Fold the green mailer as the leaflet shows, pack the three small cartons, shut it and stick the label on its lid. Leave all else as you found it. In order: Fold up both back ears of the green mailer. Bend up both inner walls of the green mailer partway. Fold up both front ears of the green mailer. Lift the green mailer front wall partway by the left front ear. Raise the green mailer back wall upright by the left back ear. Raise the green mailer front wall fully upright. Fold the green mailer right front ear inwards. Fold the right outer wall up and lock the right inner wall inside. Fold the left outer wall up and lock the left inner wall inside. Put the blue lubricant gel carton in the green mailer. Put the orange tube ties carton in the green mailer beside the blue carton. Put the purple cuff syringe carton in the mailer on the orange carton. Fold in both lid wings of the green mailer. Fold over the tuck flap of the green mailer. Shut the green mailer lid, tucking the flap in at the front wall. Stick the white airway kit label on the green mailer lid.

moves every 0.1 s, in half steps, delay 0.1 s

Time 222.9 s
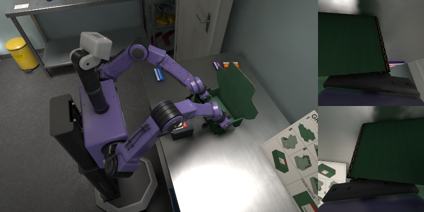C553 R590741396563578504466522592030e502649354 L568741454551578535467480592024e473651450

R462514596501518496500e489526555 L498514616505518497500
R453514588501520496500e498530543 L496514608505520497500
R445514578501524496500e499530539 L496514598505522497500
R439514570501526496500e495528538 L496514589503524497500
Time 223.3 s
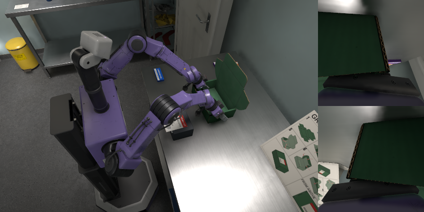C553 R583741413563578497476523594030e501653362 L567741472555578530477479595024e469650463

R433514561501528496500e492524537 L495514577503526497500
R427514549501528496500e490520533 L492514562503526497500
R425512534499528496500e492516525 L490514545503528497500
R424514519499528496500e494512519 L490514526503528497500
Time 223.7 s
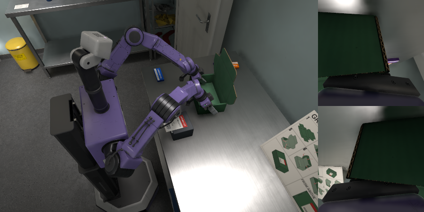C553 R570741424562578486493523597030e501657368 L564741485559578521493479598024e463651478

R424514507499526496500e497508512 L489514514503526497500
R426514501499526496500e498506508 L487514503503524497500
R431514497499524496500e499504504 L486514497501522496500
R442512495499520496500e499504504 L487514495501518496500
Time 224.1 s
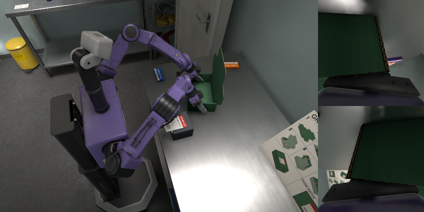C553 R557741425559578476509523597030e501659369 L561741487562578511510479597024e456654489

R462512495e497502503 L492514498501512496500
hold
L503514505
hold
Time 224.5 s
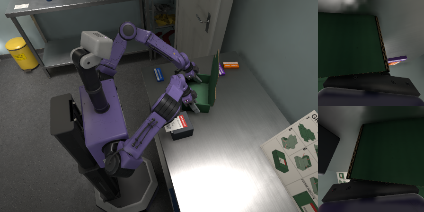C553 R549741425556578472518522596030e501659369 L559741485563578505519479596023e453656493

R498512498 L505514505
hold
R500512500497500495500
hold
R500512500
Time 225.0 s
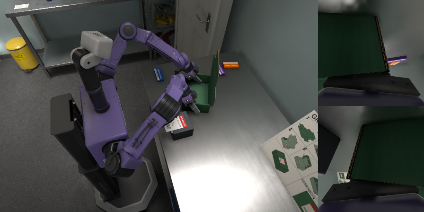C553 R549741424556578471518523596030e501659369 L559741485563578505519478596024e453656492

R502510500499498496527 L505512505499498496533
R509500498503496495500 L507504506497496497500
R515484497506494493500 L509486504494494499500
R515446495 L509448504495496497500
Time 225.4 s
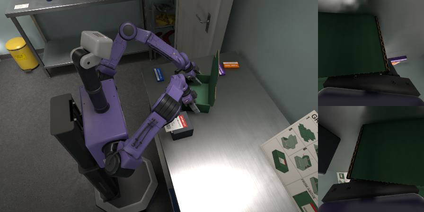C553 R549741425556578472518522596030e502659368 L559741485562578505518479596057e453656492

R510410494e489460469 L506406501497500497500
R494386492502498498500e485450460 L485384501500508500500
R475388484503498503500e483448451 L460392505503518507500
R448414468506494510500e481442432 L427434514507534516500
